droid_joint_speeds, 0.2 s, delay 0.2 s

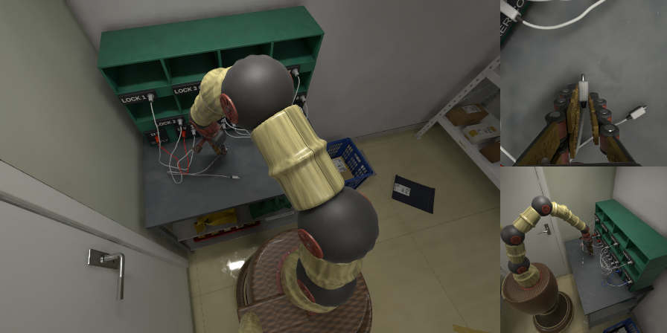R joints -21 17 37 88 -20 36 87, 597 155 895, 13 -16 -98, -77 -63 0, 12. Torso joints 223. Base. Camera 42 177 1697, 48 -13 -87, -26 -97 0

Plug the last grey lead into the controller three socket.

[0.15, 0.22, -0.17, -0.12, 0.41, -0.22, -1.84, 1.00, 0.000, 0.000, 0.000, 0.00]
